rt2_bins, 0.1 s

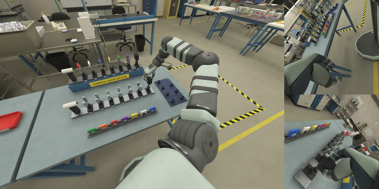R 468 -428 144, 1 -1 -100, 32 95 -1, 24, tips 14 21 104, 20 57 105, 5 57 105, -8 36 46. L 197 481 159, -8 9 -99, -61 79 12, 30, tips 13 -18 104, 17 -60 105, 3 -60 105, -11 -61 103. Base. Head -41 50. Camera 111 -51 601, 48 -42 -77, -66 -75 0

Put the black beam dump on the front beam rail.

0 128 128 122 128 128 128 226 128 128 128 128 128 128 128 128 128 128 128 128 128 128 128 128 128 128 162 128 128 128 128 128 128 128 128 128 128 128 128 128 128 128 128 128
